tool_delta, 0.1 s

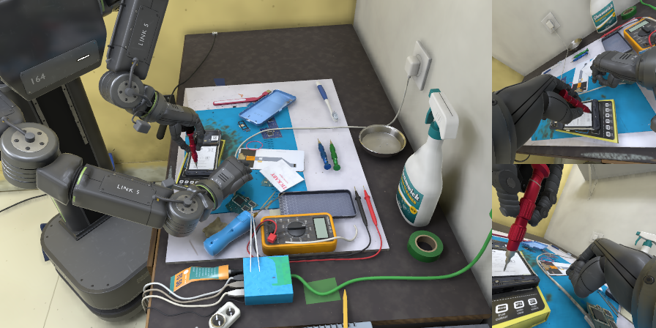R -51 670 675, 26 69 67, 64 -65 42, 0, tips 18 36 68, 15 37 103, 5 36 63, -8 34 55, -18 32 50. L -150 611 696, 8 100 -6, -90 5 -43, 4, tips 14 -32 104, 20 -52 106, 5 -46 103, -9 -36 47, -19 -35 43. Camera 707, -3 69 72, 100 5 0

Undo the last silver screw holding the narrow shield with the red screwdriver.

R500500500t500501500i500502500m500500500r500500500 L500500501500500499496t503491497i498510497m500500500r500500500l500500500
